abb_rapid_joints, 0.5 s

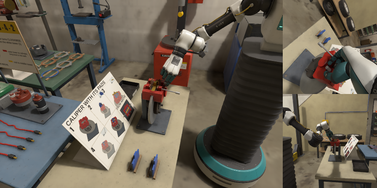R joints 3 50 116 32 -77 1, 449 -447 1022, 2 -35 -94, 98 19 -5, 10, tips 15 29 124, 15 65 126, 7 43 74, -10 40 66, -21 39 59. Torso joints 432. Base. Camera 1124 -196 1490, -68 -42 -60, -50 87 -4
MoveAbsJ [2.8,50.0,116.1,31.8,-76.9,1.2], vmax, fine, tool0;
g_MoveTo 10.2;
Set_thumb [14.9,28.7,124.3];
Set_index [15.0,64.9,125.6];
Set_middle [6.6,43.0,73.9];
Set_ring [-10.3,40.3,65.7];
Set_little [-21.2,39.4,59.2];
Set_torso [432.5];
Set_base [0.0,0.0,0.0];

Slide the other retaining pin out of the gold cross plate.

MoveAbsJ [2.6,49.7,115.9,31.4,-76.6,1.1], vmax, fine, tool0;
g_MoveTo 10.1;
Set_thumb [15.0,29.2,123.9];
Set_index [14.8,64.0,125.3];
Set_middle [6.6,43.1,73.7];
Set_ring [-10.3,40.3,65.4];
Set_little [-21.6,39.7,58.6];
Set_base [0.0,-0.1,0.0];
